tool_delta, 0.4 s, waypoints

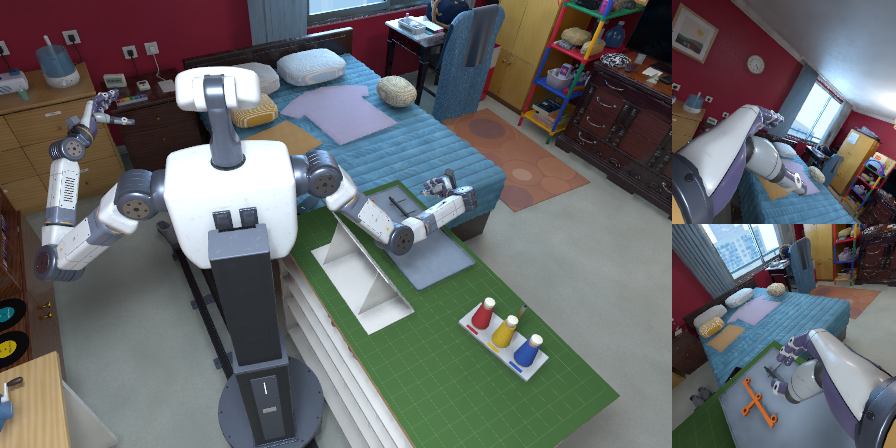R 377 1070 1258, -71 59 39, 51 4 86, 28, tips 15 26 124, 24 69 125, 7 70 125, -10 41 65, -21 39 59. L -646 720 1206, 74 16 65, 54 42 -73, 96, tips 15 12 123, 21 -106 124, 4 -106 125, -13 -107 122, -28 -104 102. Base. Camera 1276, 2 71 70, 100 -3 0

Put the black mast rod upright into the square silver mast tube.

R507533575491439525503t500498500i500501500m500500500r500499500l500500500 L501500499 B499500500
